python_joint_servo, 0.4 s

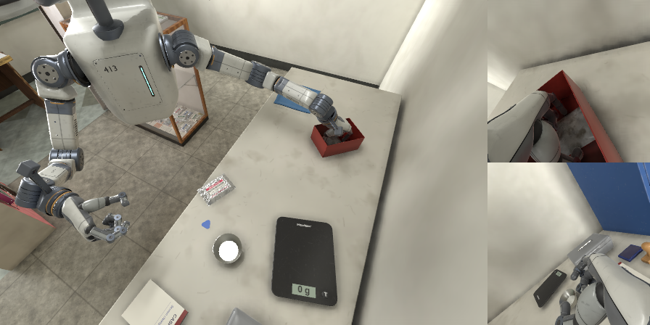R joints 24 21 -9 105 -108 60 -138, 494 -26 1068, -5 95 -30, 100 6 3, 24, tips 16 20 106, 17 74 107, 6 43 74, -10 40 66, -21 39 60. L joints -7 59 22 68 25 -71 64, 300 667 859, 1 -1 -100, -3 -100 1, 41, tips 15 -9 116, 15 -85 117, 6 -45 63, -10 -42 57, -22 -42 51. Torso joints 600. Camera 762 184 1533, -57 13 -81, 27 96 -4
right.servo_j([0.421, 0.358, -0.159, 1.837, -1.886, 1.039, -2.416])
right.gripper.move(0.024)
right.move_thumb(0.016, 0.020, 0.106)
right.move_index(0.017, 0.074, 0.107)
right.move_middle(0.006, 0.043, 0.074)
right.move_ring(-0.010, 0.040, 0.066)
right.move_little(-0.021, 0.039, 0.060)
left.servo_j([-0.118, 1.029, 0.381, 1.181, 0.429, -1.240, 1.118])
left.gripper.move(0.041)
left.move_thumb(0.015, -0.009, 0.116)
left.move_index(0.015, -0.085, 0.117)
left.move_middle(0.006, -0.045, 0.063)
left.move_ring(-0.010, -0.042, 0.057)
left.move_little(-0.022, -0.042, 0.051)
torso.move(0.600)

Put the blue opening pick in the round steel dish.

right.servo_j([0.440, 0.334, -0.355, 1.909, -2.240, 1.033, -2.355])
right.move_little(-0.021, 0.039, 0.059)
left.servo_j([-0.157, 1.072, 0.496, 1.283, 0.452, -1.372, 1.076])
left.gripper.move(0.040)
left.move_index(0.015, -0.085, 0.118)
left.move_middle(0.006, -0.044, 0.070)
left.move_ring(-0.010, -0.041, 0.061)
left.move_little(-0.021, -0.039, 0.055)
